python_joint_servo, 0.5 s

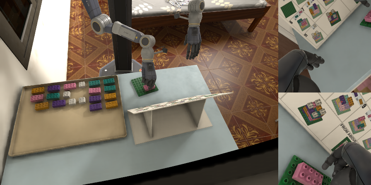R joints -45 39 -15 52 -26 -67 46, 495 174 51, 9 -16 -98, 96 26 5, 22, tips 13 21 124, 16 71 125, 6 43 68, -10 42 59, -22 40 53. L joints 106 101 -136 117 35 -11 51, 303 411 132, 0 0 -100, -100 0 0, 96, tips 15 12 123, 21 -106 124, 4 -106 125, -12 -107 122, -28 -104 102. Torso joints 610. Base. Camera 1063 81 836, -55 4 -84, 2 100 4
right.servo_j([-0.785, 0.677, -0.257, 0.906, -0.450, -1.169, 0.799])
right.gripper.move(0.022)
right.move_thumb(0.013, 0.021, 0.124)
right.move_index(0.016, 0.071, 0.125)
right.move_middle(0.006, 0.043, 0.068)
right.move_ring(-0.010, 0.042, 0.059)
right.move_little(-0.022, 0.040, 0.053)
left.servo_j([1.856, 1.765, -2.375, 2.050, 0.608, -0.188, 0.895])
left.gripper.move(0.096)
left.move_thumb(0.015, 0.012, 0.123)
left.move_index(0.021, -0.106, 0.124)
left.move_middle(0.004, -0.106, 0.125)
left.move_ring(-0.012, -0.107, 0.122)
left.move_little(-0.028, -0.104, 0.102)
torso.move(0.610)
base.move(0.000, 0.000, 0.000)

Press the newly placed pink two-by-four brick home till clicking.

right.servo_j([-0.657, 0.568, -0.187, 1.018, -0.157, -0.824, 0.602])
right.gripper.move(0.023)
right.move_thumb(0.014, 0.020, 0.124)
right.move_index(0.015, 0.072, 0.125)
right.move_middle(0.006, 0.043, 0.074)
right.move_ring(-0.009, 0.039, 0.064)
right.move_little(-0.021, 0.038, 0.058)
left.servo_j([1.855, 1.765, -2.376, 2.049, 0.608, -0.187, 0.895])
left.move_ring(-0.013, -0.107, 0.122)
